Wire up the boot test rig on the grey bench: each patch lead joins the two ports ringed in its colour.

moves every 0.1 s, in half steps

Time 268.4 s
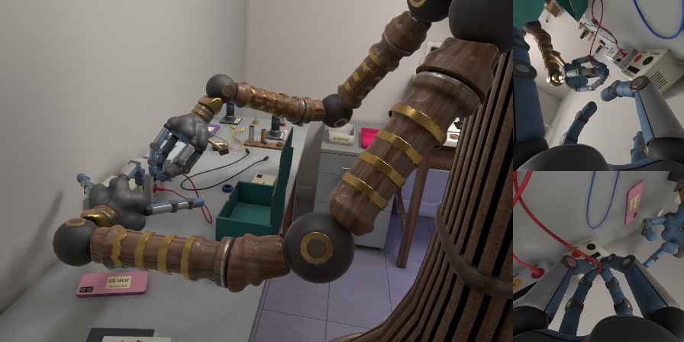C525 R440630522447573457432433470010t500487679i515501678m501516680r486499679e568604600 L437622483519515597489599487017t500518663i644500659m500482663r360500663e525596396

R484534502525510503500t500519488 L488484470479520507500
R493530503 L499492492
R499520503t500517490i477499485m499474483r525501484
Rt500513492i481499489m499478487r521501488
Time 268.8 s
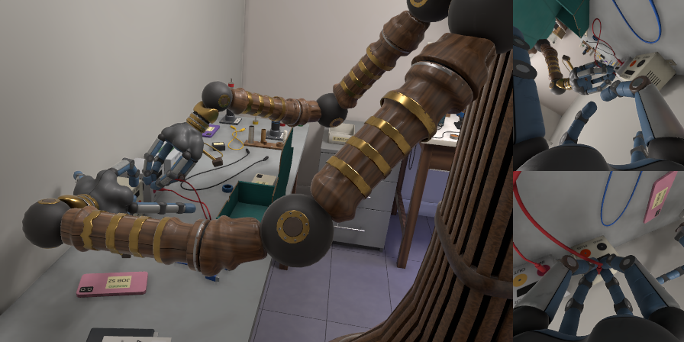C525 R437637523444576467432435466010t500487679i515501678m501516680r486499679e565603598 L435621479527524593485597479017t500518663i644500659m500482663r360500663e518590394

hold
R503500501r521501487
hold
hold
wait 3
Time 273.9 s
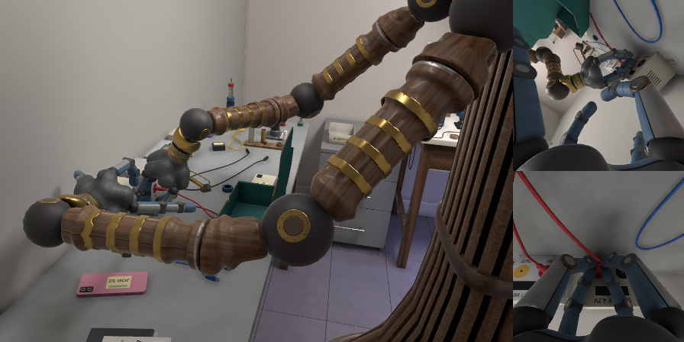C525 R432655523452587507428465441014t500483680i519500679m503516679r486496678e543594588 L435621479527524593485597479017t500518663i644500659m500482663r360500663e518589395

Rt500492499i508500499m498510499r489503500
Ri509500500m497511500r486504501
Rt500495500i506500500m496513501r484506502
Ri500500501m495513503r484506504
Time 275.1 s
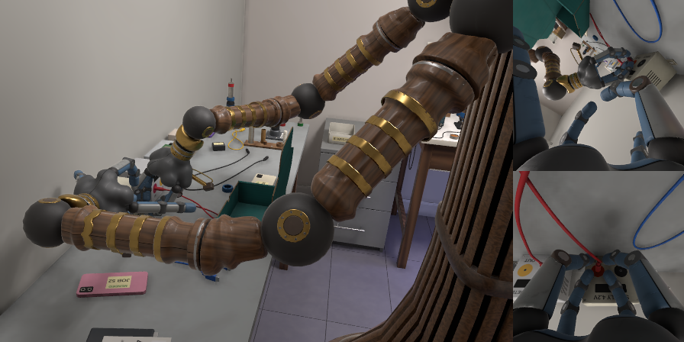C525 R433651523452587508427465441032t500475679i524500679m501527679r474497679e544594589 L435621479527524593485597479017t500518663i644500659m500482663r360500663e518589395

R493410505m494507503r486511504e471468514
R493422505500500500500r490512503e470468512
R495448504m495504501r491511503e478478505
R496478502m498500500r496505501e487488501
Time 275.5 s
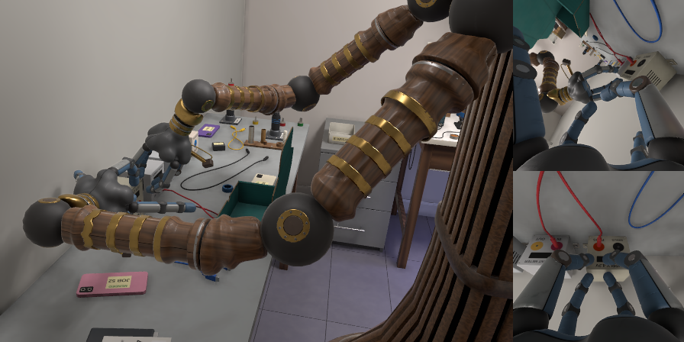C525 R433636524451587508427464441037t500475679i524500679m496532682r464508683e540589592 L435621479527524593485597479017t500518663i644500659m500482663r360500663e518589395

Rm503494498r509494497
Rm505493497r512492496
R505496502m504494498
R503504503
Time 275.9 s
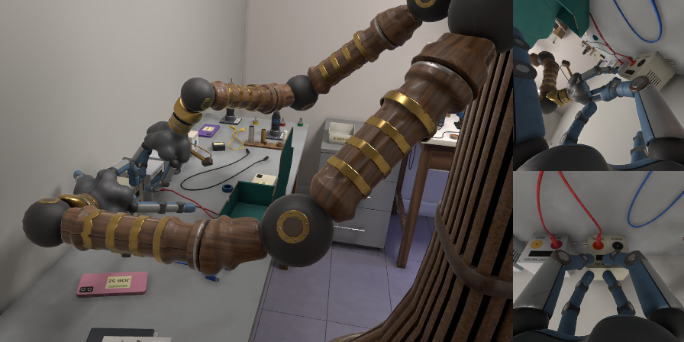C525 R432635523451587508427465441031t500475679i524500679m500526679r473501680e540589592 L435621479527524593485597479017t500518663i644500659m500482663r360500663e518590394

R503516501500502500500
R502530499499502498500
R504544498500502496500
R504554500500504496500
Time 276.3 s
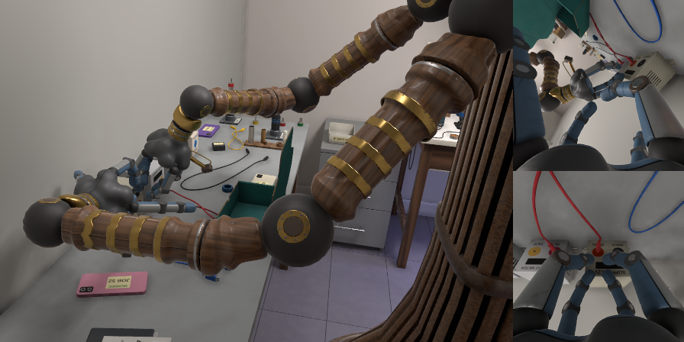C525 R433642523453588508426466442030t500475679i524500679m500524679r476500679e540590590 L435621479527524593485597479017t500518663i644500659m500482663r360500663e518590394

R504554498499504498500
R503546501499502498500
R501532502e497500493
R501520502e495496498
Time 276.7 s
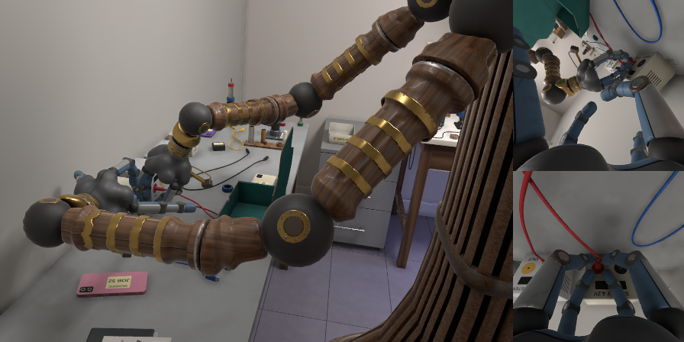C525 R433652523455589509424467443028t500475679i524500679m501523679r477499678e542593587 L435621479527524593485597479017t500518663i644500659m500482663r360500663e518589395

R501512502m498502500r497502501
R501506502
Rm498503501
Rr496502501
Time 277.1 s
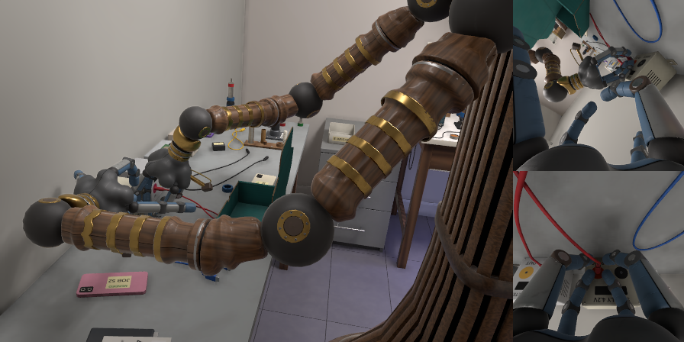C525 R434654523454589509425467443029t500475679i524500679m500523679r477500678e542593587 L435621479527524593485597479017t500518663i644500659m500482663r360500663e518589394

hold
Rm499503501r496502502
Rt500505500i495500500m500496501r503501501
hold
Rt500505500i494500500m500495500r505500500
Rt500505500i494500500m500493500r506500500
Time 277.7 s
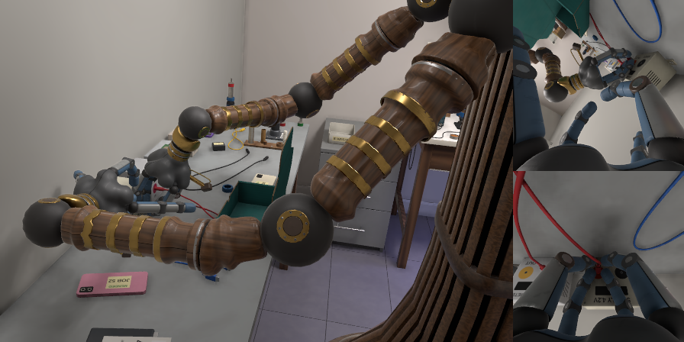C525 R433654523455589509424467443019t500481679i519500679m500519679r480500679e542593587 L435621479527524593485597479017t500518663i644500659m500482663r360500663e518589395

Rt500505500i494500500m500494500r506500500
Rt500505500i494500500m500494500r506500500
Rt500501500i494500499m500495499r501500499
Rt500505497i493500496m500492496r508500496
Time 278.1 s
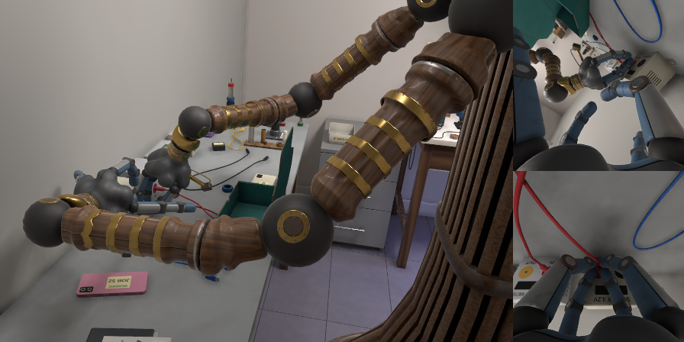C525 R433654523455589509424467443013t500483680i515500680m500515681r483500680e542593587 L435621479527524593485597479017t500518663i644500659m500482663r360500663e518590394

Rt500513493i482500489m500481489r519500489
Rt500516491i478500486m500476485r524500486
Rr522501487
hold
Rt500515492i478499487m499477486r523501487
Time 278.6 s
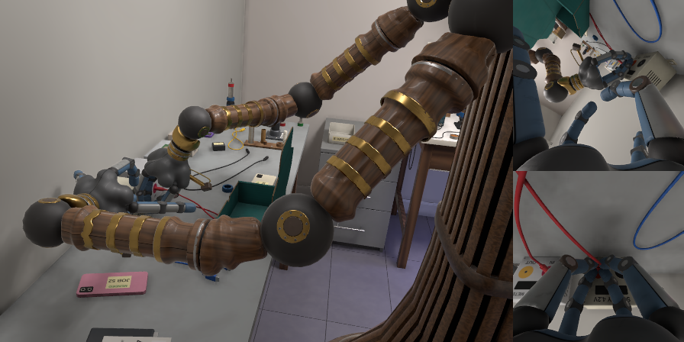C525 R433654523455589509425467443008t500486679i513501679m501514679r485499679e542593587 L435621479527524593485597479017t500518663i644500659m500482663r360500663e518590394

hold
Rt500516490i476499484m499474483r525501484
R501500502t500519488i472499481m499470480r529501480
R495500504
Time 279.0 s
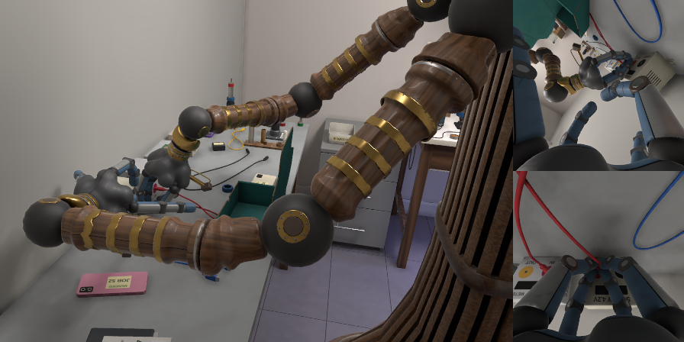C525 R433654523455589509425467443007t500487679i513501679m501513679r486498679e542593587 L435621479527524593485597479017t500518663i644500659m500482663r360500663e518590394

R491502504
R489502505500502500500r528502481
R485502506
R482502510
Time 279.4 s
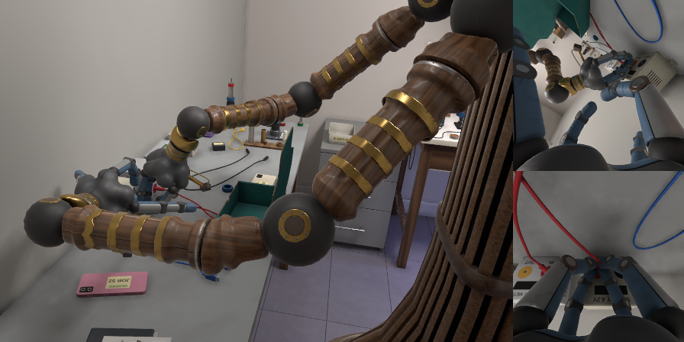C525 R432654523455589509424468444007t500485679i513500679m501511679r487497679e541592586 L436621479527524593485597479017t500518663i644500659m500482663r360500663e518589395

R482502510
hold
R490502506
R496500506
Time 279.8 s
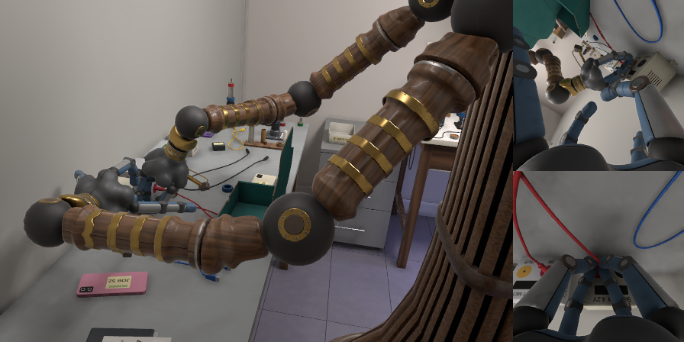C525 R432654523455589509424468444007t500485679i513499679m502511678r487496679e541592586 L435621479527524593485597479017t500518663i644500659m500482663r360500663e518589395

R502500504
R503500503
hold
hold
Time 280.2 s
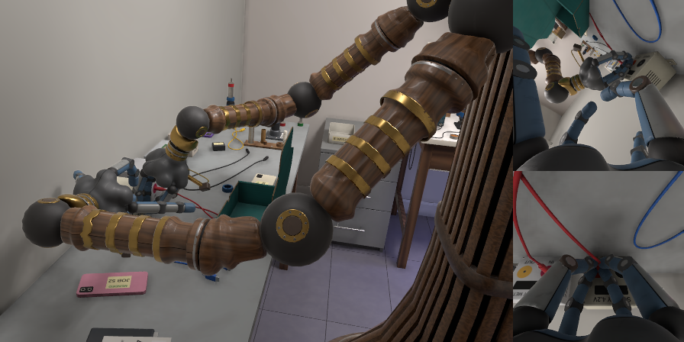C525 R432654523455589509424467444007t500485679i513500679m501512679r487497679e541593586 L435621479527524593485597479017t500518663i644500659m500482663r360500663e518589395

Rm499473481r527503482
Rt500513491i481500487m499482487r519503487
Rt500500497i498500496m499499496r502503496
Rt500492500i509500500m499511500r490503500
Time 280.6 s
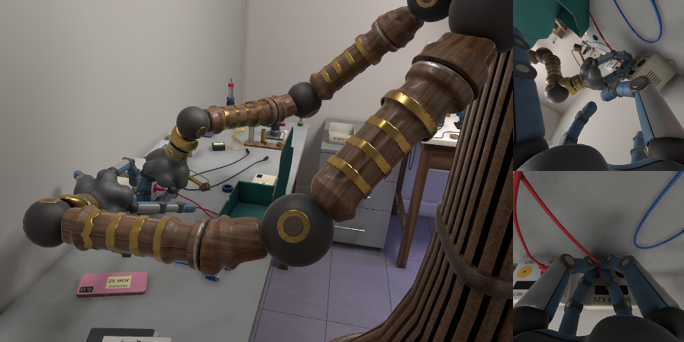C525 R432654523455589509424467444010t500484678i515500678m501514678r486498678e542593587 L435621479527524593485597479017t500518663i644500659m500482663r360500663e518589394

Rt500490501i511500501m499512501r489503501
Rt500490502i512500502m498513502r488503502
Rt500496500i506500500m498513502r489503502
R498496505i501500500m497512503r489503503
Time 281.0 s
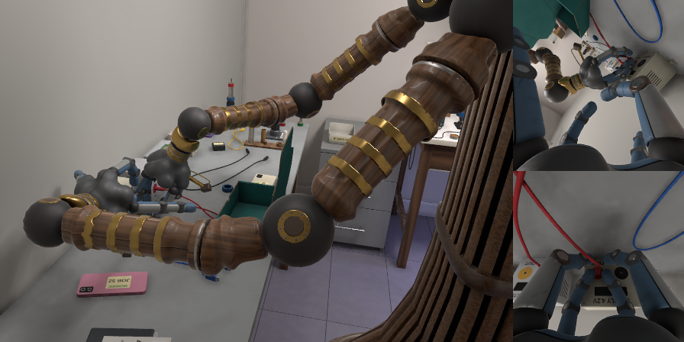C525 R433654522455589509424467444027t500474679i525500679m502521676r479498677e542593586 L435621479527524593485597479017t500518663i644500659m500482663r360500663e518590394

Rt500501500m497511503r490504503
Rt500501500m497511504r490504503
Rm496511504r490504503
hold
R493494505m496511504r490504504
R495484504m496511505
